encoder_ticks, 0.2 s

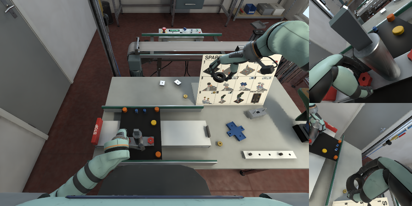R joints 47 72 -38 105 118 -74 -3, 459 -251 342, 0 0 -100, 50 87 0, 38, tips 13 13 104, 18 63 105, 3 64 105. L joints -5 22 -45 123 12 -104 100, 292 130 92, 0 -7 -100, -94 -34 2, 36, tips 13 -15 104, 20 -64 106, 5 -64 106. Torso joints 378. Base. Head 0 54. Camera 74 0 718, 57 0 -82, 0 -100 0
2582,2872,1612,3245,3395,1205,2015,38,13,13,104,18,63,105,3,64,105,1995,2295,1536,3450,2187,861,3188,36,13,-15,104,20,-64,106,5,-64,106,378,0,0,2048,2049,2666

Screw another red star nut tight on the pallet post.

2583,2872,1613,3245,3397,1204,2015,24,14,30,101,17,53,103,4,58,103,1952,2148,1590,3404,2112,745,3296,26,13,-20,104,20,-58,106,5,-59,106,377,0,0,2048,2049,2666
